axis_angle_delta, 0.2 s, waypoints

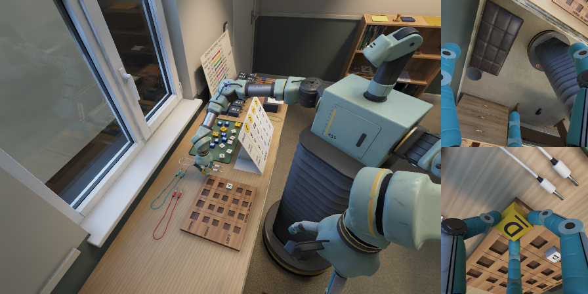R 469 -454 882, 0 0 -100, -66 75 0, 41, tips 0 -29 146, 24 14 146, -26 15 146. L 560 209 1352, 0 0 -100, 0 -100 0, 142, tips 0 82 147, 71 -41 147, -71 -41 147. Base. Camera 776 196 1820, -37 -58 -73, -81 59 -6

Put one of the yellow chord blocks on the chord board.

right position: 3.8 3.5 0.0; rotation: 0.00 0.00 -1.00 25.0; gripper: 2.6; thumb: 0.0 0.4 -0.1; index: -0.7 -0.3 -0.2; middle: 0.7 -0.4 -0.3
left position: 0.0 0.0 0.0; rotation: -0.86 -0.45 -0.25 0.1
base: 0.0 0.0 0.0
